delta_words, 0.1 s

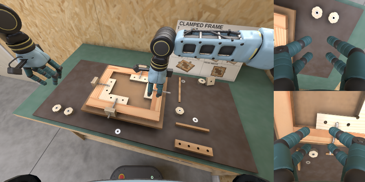R 75 393 312, -1 100 0, 13 0 99, 34, tips 19 -25 131, 19 25 131, -19 25 131, -19 -25 131. L -345 331 319, 0 100 0, -100 0 0, 27, tips 19 21 131, 19 -21 131, -19 -21 131, -19 21 131. Base. Head 0 52. Camera 529, 0 79 61, 100 0 0

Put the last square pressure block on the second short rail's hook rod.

R right 69 down 6 away 29 ccw 2 tipright 1 open 1t500500500i500500500m500500500r500500500 L right 0 tipaway 0 open 1t500500500i500500500m500500500r500500500 B500500500 E500500
